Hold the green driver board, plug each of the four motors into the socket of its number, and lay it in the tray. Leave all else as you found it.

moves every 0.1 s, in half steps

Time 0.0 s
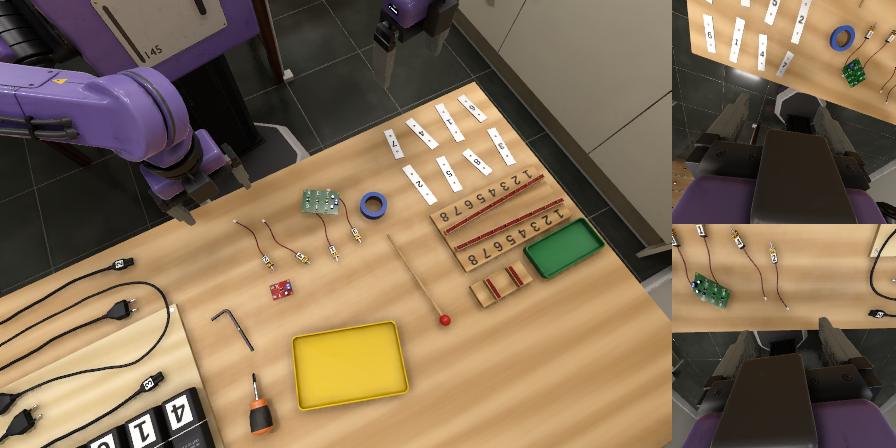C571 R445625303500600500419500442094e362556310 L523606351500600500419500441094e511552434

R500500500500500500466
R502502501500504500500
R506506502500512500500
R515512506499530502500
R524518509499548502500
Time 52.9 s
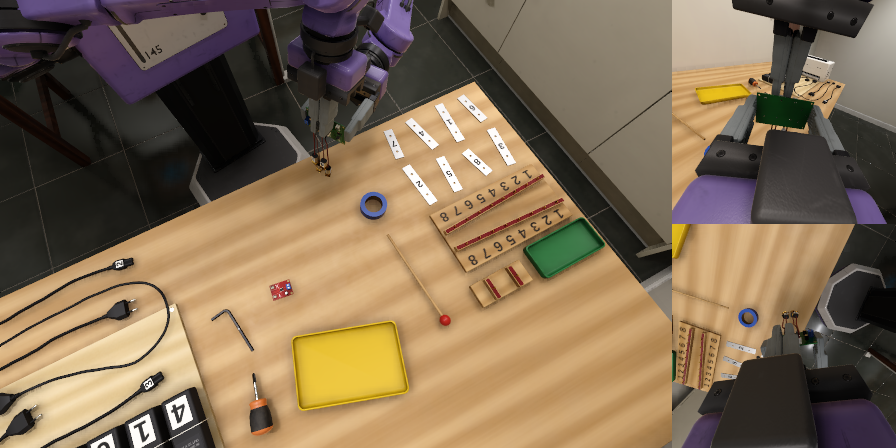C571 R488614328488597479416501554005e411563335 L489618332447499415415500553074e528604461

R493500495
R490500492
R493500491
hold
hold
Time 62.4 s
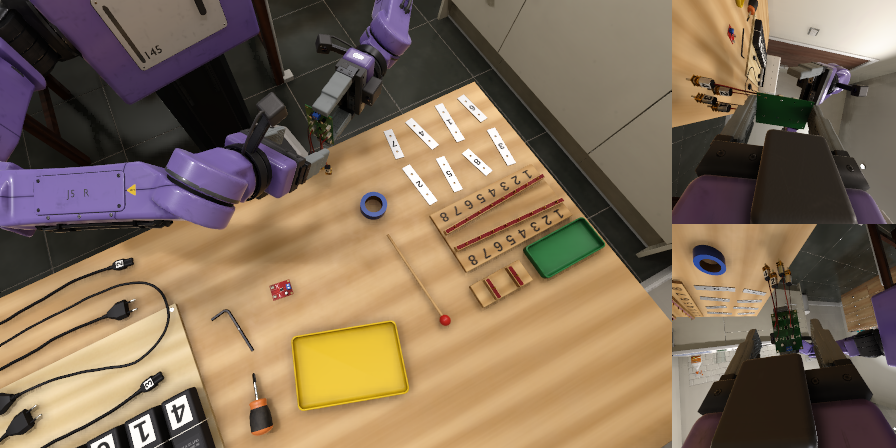C571 R481616322539565565415500552072e376592296 L488618331447500415500400500074e529600459

R504502508
R510504519
R517506528
R522506538
R525506541501500498500
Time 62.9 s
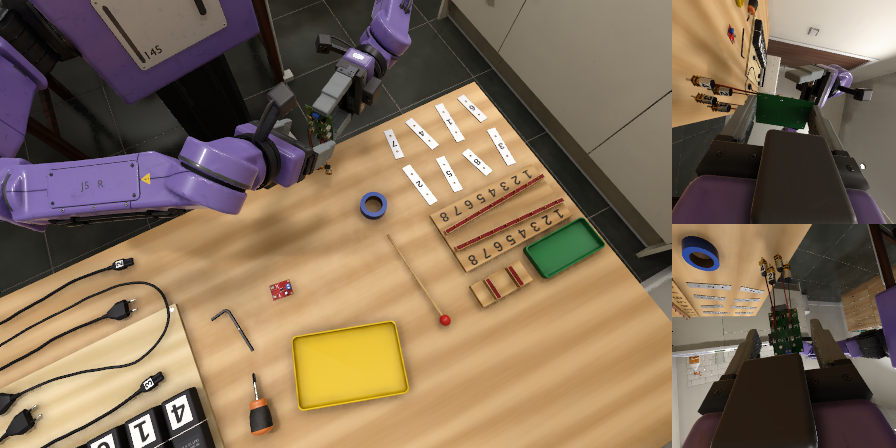C571 R483617327539565565415499552072e378592297 L488618331447500415500400500074e529600459

R523506536
R517506530
R510504519
hold
R501500503
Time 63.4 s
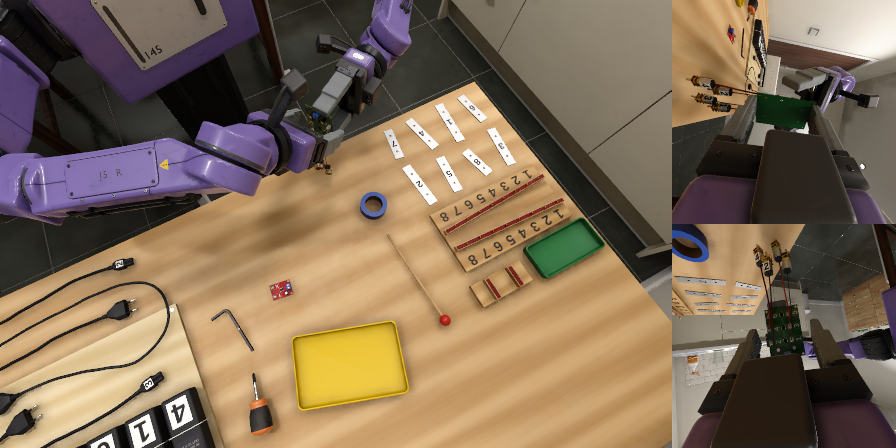C571 R486618332540565565415500552072e381593297 L488618331447500415500400500074e529600459

hold
hold
R500500500500500500460
R500500500500500500460
R500500500500500500460
R500500500500500500490
R500500500500500500490
R498500499500500500490
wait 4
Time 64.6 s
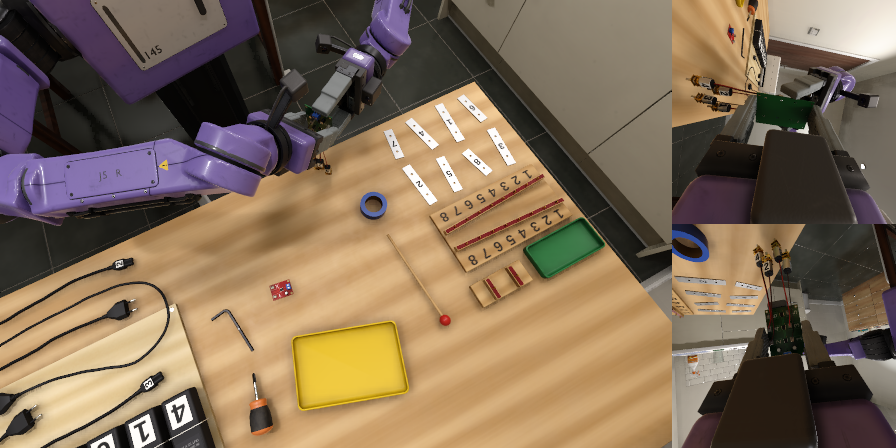C571 R486618332540565565415500552049e381593297 L488618331447500415499400500074e529600459

hold
L500498500499500502520
hold
hold
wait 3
R499498497 L502500505
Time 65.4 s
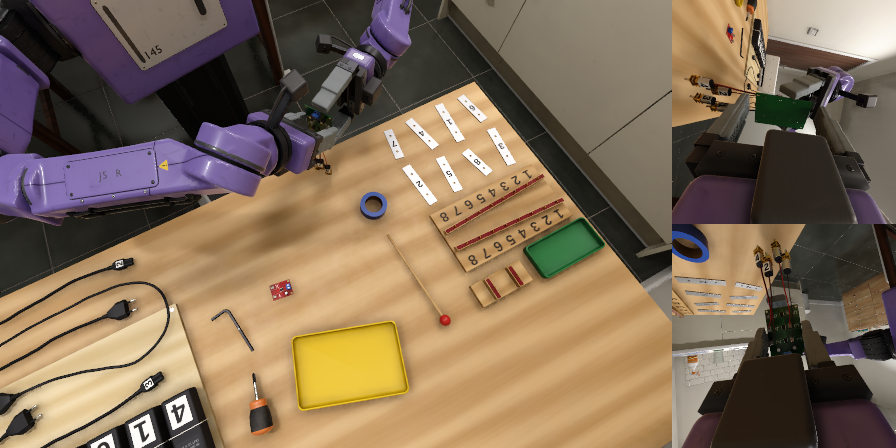C571 R486618332540565565415500552049e381593297 L488618331447500415500400500094e529600459

R495496492 L505500510
R488494481499498502500 L513500522
R478490466495494502500 L521500536
R473492453487486506500 L529500547
R471496446474476512500 L533500555
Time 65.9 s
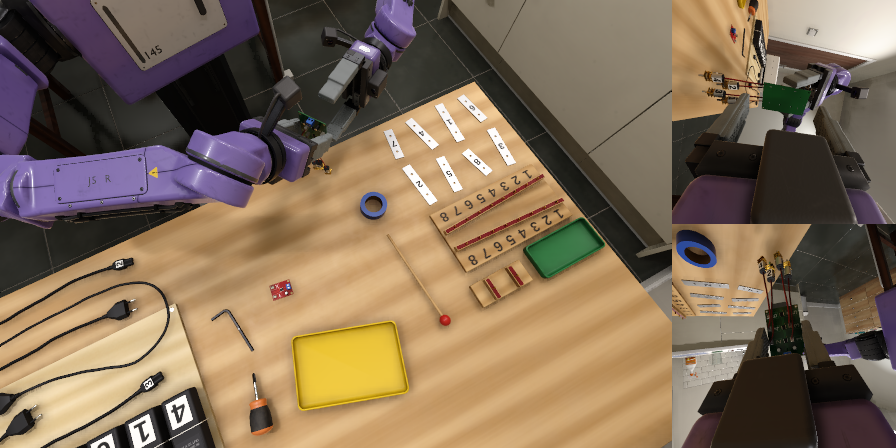C571 R483617327537567564413500550049e380592297 L491618336447500415500400500094e527601465

R474500445464468516500 L530500550
R476504444454460521500 L525500537
R478506445451458522500 L515502523
R479506443449456523500 L507500511
R479506441449454522500
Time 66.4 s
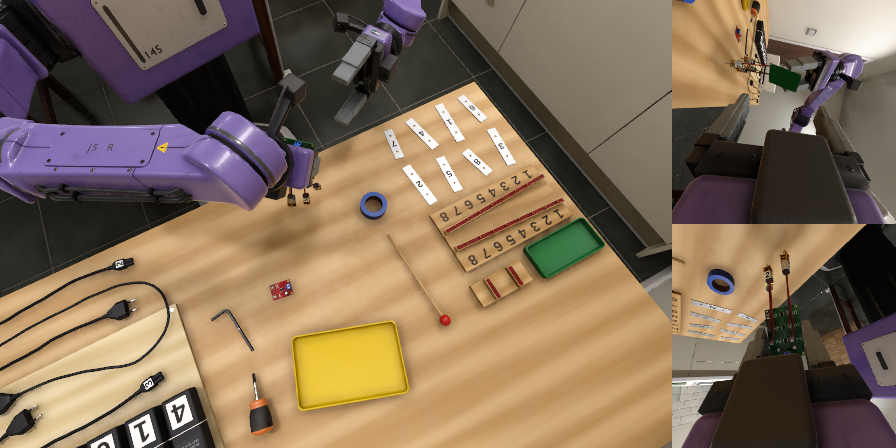C571 R478618315511587547403499525049e390580304 L496618344447500415500400500094e523604473

R483504438448454519500
R488504436447454516500
R494506430446454514500
R501508423445452509500
R510510416445452503500
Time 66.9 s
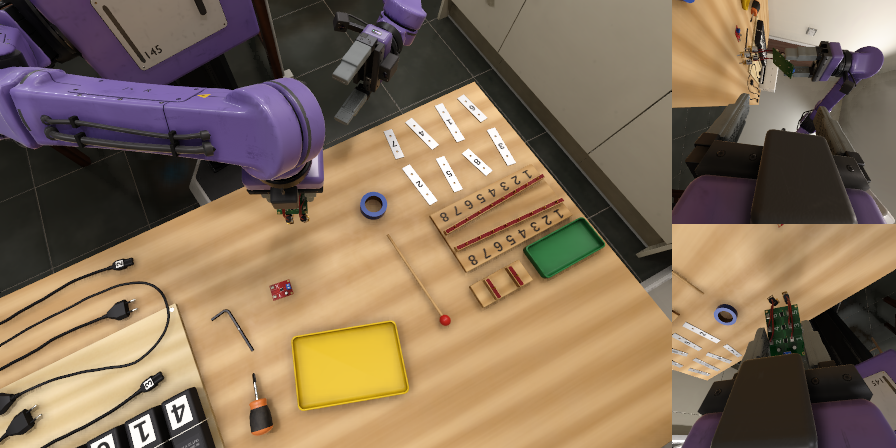C571 R476619301490599511401491493049e400571314 L496618344447500415500400500094e523604473

R518512411446452497500
R524512407446454490500
R533516406446454484500
R538516403448454480500
R547518402450454475500
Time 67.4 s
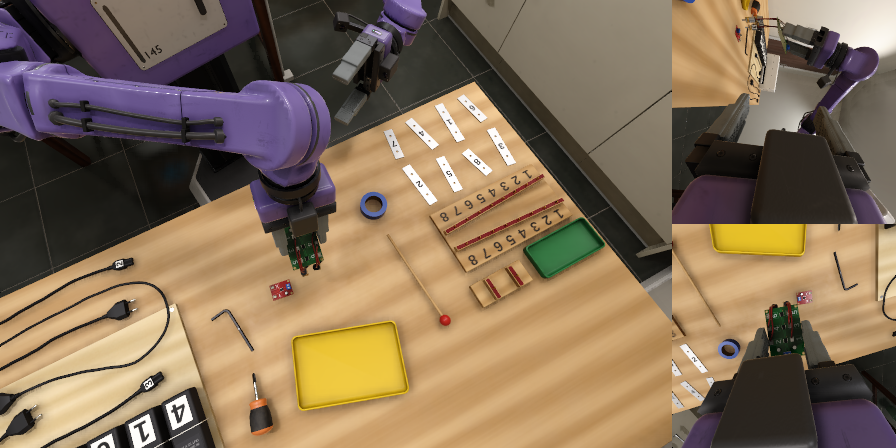C571 R481622281500596471407489464049e399571314 L496618344447500415500400500094e523604473

R552518402453452472500
R556518401454452468500
R557518404457452467500
R558516408457452467500
R555516416461454468500
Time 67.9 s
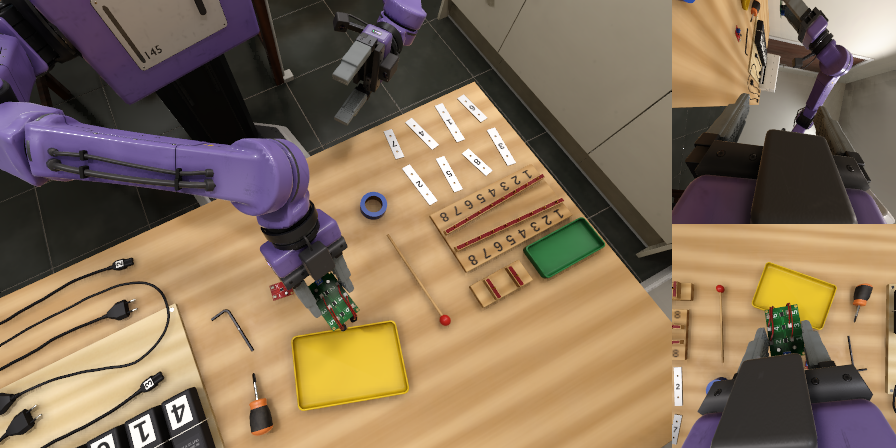C571 R492626261532579447422491438049e392577307 L496618344447500415500400500094e523604473

R548514428464460471500
R540512440470466476500
R529508456477474483500
R522504470483482487500
R513502482490490492500
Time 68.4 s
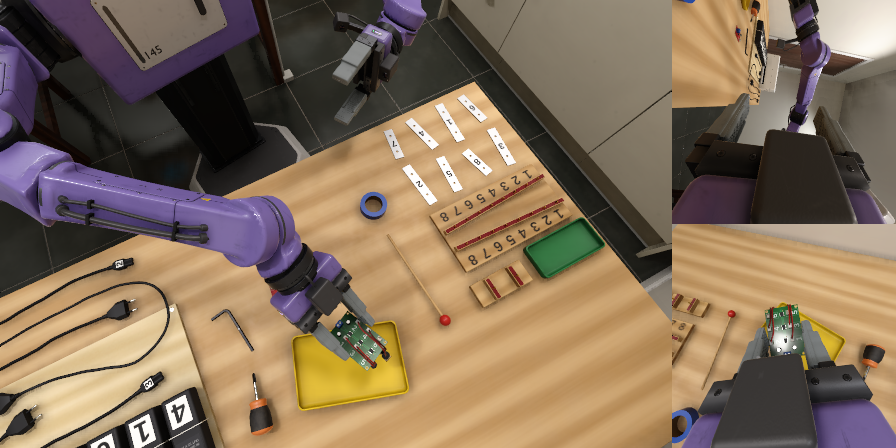C571 R500629248556560443437487424049e389585302 L496618344447500415500400500094e523604473

hold
hold
hold
hold
hold
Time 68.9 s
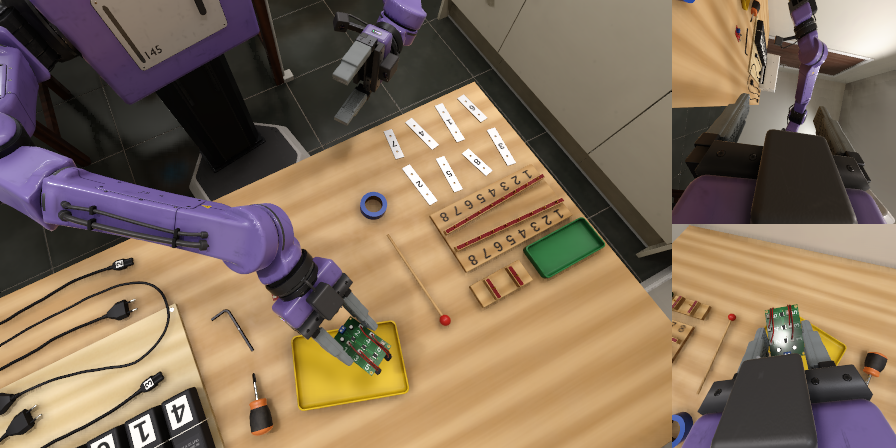C571 R501629247558558443438487423049e389586302 L496618344447500415500400500094e523604473

hold
hold
hold
R500506500
R500516500
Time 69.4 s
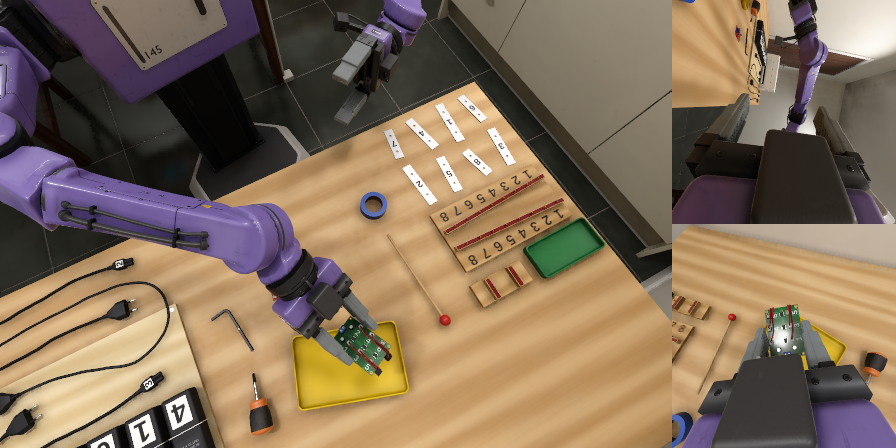C571 R501629247558558443438487423049e389586302 L496618344447500415500400500094e523604473

R498534499500502500500
R496550499500504500500
R493564495502504501500
R486568491506504502500
R473562481515502506500
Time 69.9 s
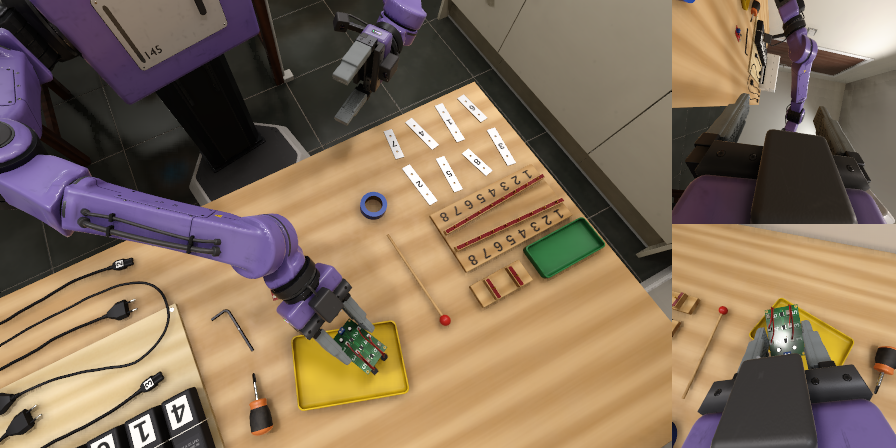C571 R500639246557559443436487424049e390590301 L496618344447500415500400500094e523604473

R457552473522500508500
R446542467530498511500
R444538466532498512500
R452536469528498511500
R465538478521498508500
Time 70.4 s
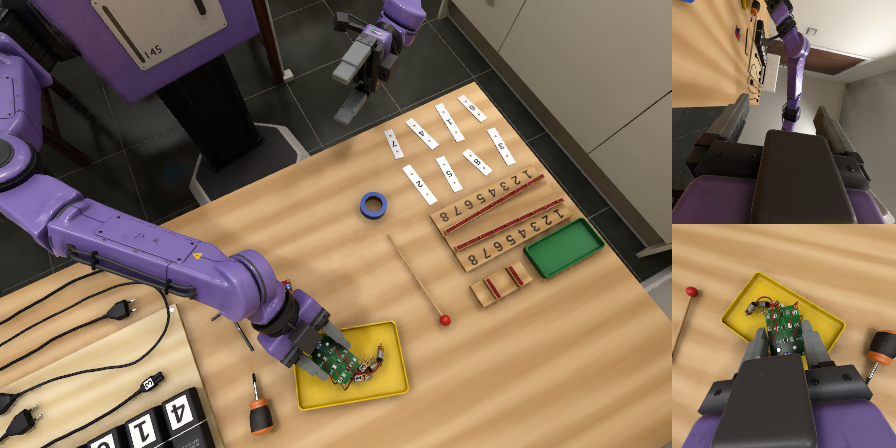C571 R490649240552573456437498422049e386595299 L496618344447500415500400500094e523604473

R479538488513500505500
R489534494
R496526499
R498518499
R500510500
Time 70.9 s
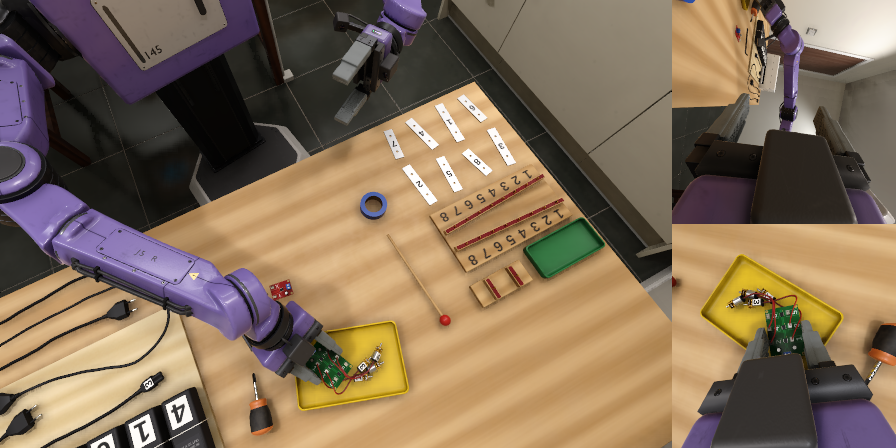C571 R487656238551577460437501422049e387599299 L496618344447500415500400500094e523604473

hold
hold
hold
R500498500500500500515
hold
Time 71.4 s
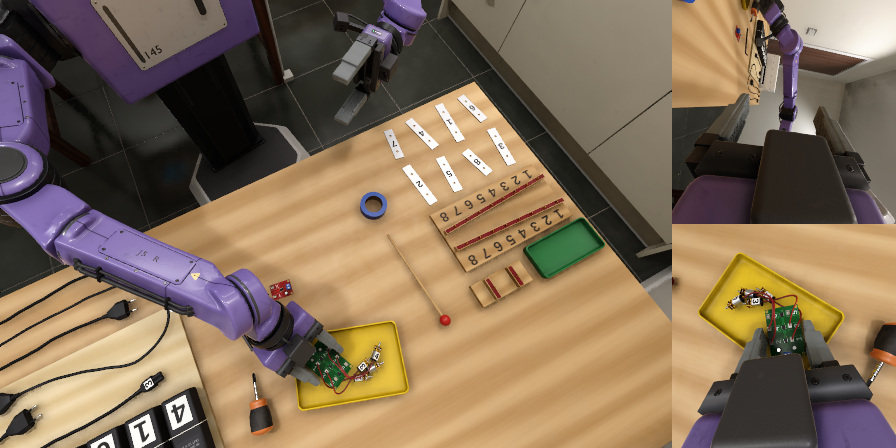C571 R488657238551577460437501422064e387599299 L496618344447500415500400500094e523604473

hold
R500500500
hold
hold
R500498500
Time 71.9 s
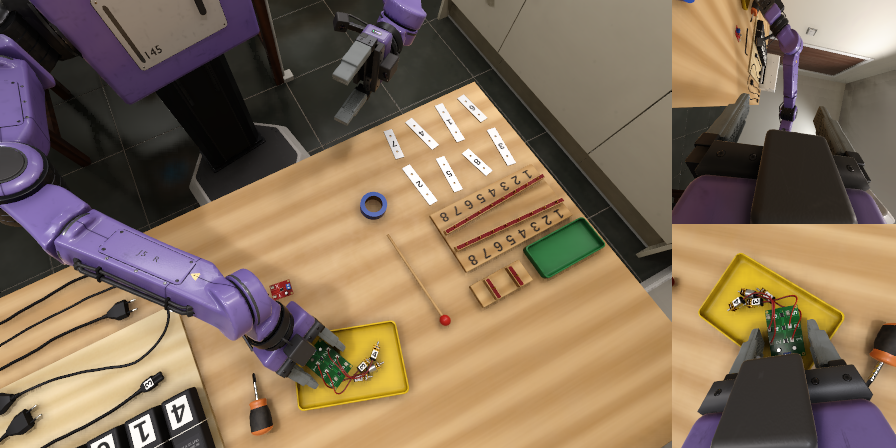C571 R488656238551577460437501422064e387599299 L496618344447500415500400500094e523604473

R500492500
R499482502
R497464503
R492444505
R480420514
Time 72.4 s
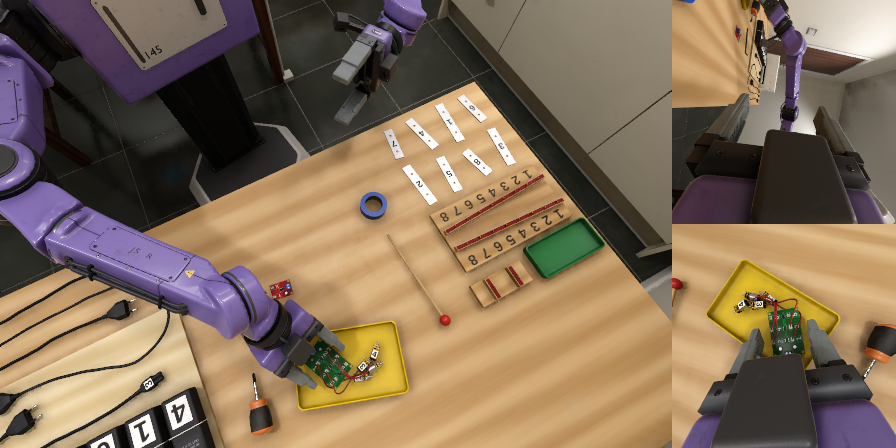C571 R487651239551577460437501422064e386596298 L496618344447500415500400500094e523604473

R472404524
R464402527
R467412526
R476434519
R484456513
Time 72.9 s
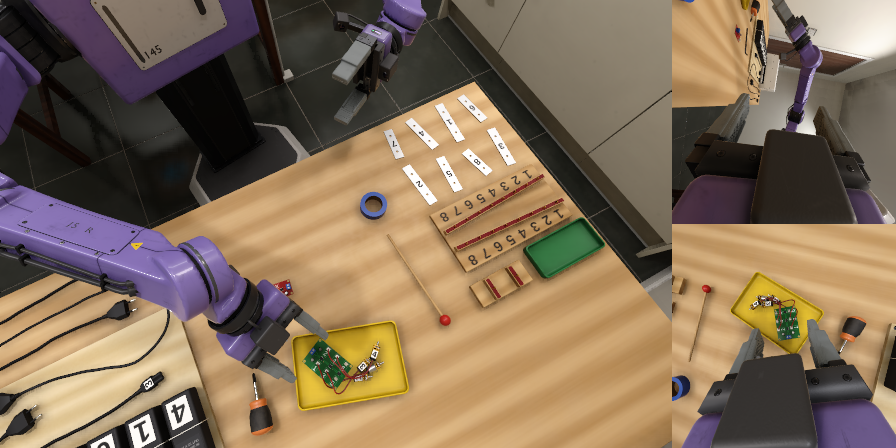C571 R481633243551576460437501422064e376585297 L496618344447500415500400500094e523604473

hold
hold
hold
R500498500
hold
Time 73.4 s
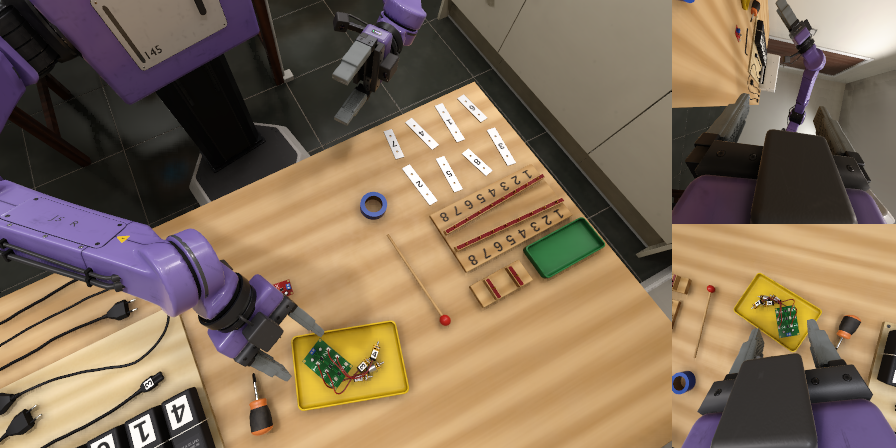C571 R480630244551577460437501422064e374583297 L496618344447500415500400500094e523604473

hold
hold
hold
hold
hold
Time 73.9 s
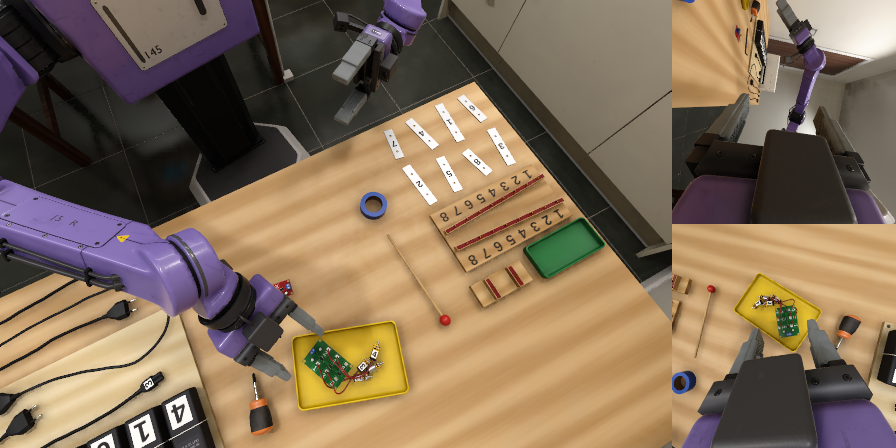C571 R480630244551577460437501422064e374583298 L496618344447500415500400500094e523604473

done
